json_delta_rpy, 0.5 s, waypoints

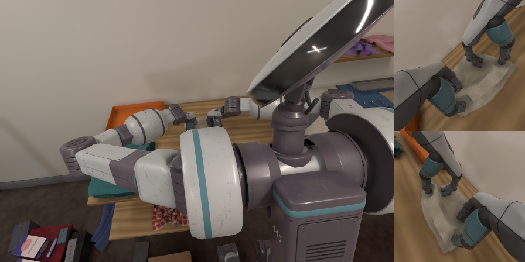R 688 66 803, 0 0 -100, 88 48 0, 46, tips 21 25 153, 30 91 155, 6 91 154. L 694 211 801, 1 0 -100, -93 37 -1, 36, tips 22 -32 153, 30 -88 154, 6 -89 154. Base. Camera -178 213 1660, 71 -3 -71, -11 -99 -6

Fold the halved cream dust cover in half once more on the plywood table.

{"right": {"position": {"x": 0.3, "y": 0.0, "z": -1.8}, "rotation": {"roll": 0.1, "pitch": -0.2, "yaw": 0.0}, "thumb": {"thumb_x": 0.0, "thumb_y": -1.1, "thumb_z": -1.0}, "index": {"index_x": -0.1, "index_y": -0.2, "index_z": -0.3}, "middle": {"middle_x": 0.1, "middle_y": 0.5, "middle_z": -0.3}}, "left": {"position": {"x": -0.3, "y": 0.4, "z": 10.8}, "rotation": {"roll": 0.0, "pitch": 0.1, "yaw": 0.0}, "grip": 0.32, "thumb": {"thumb_x": 0.0, "thumb_y": 3.2, "thumb_z": 0.1}, "index": {"index_x": 0.0, "index_y": 1.0, "index_z": 0.0}, "middle": {"middle_x": 0.0, "middle_y": 2.1, "middle_z": 0.0}}, "base": {"forward": 0.1, "left": 0.0, "turn_left": 0.0}}
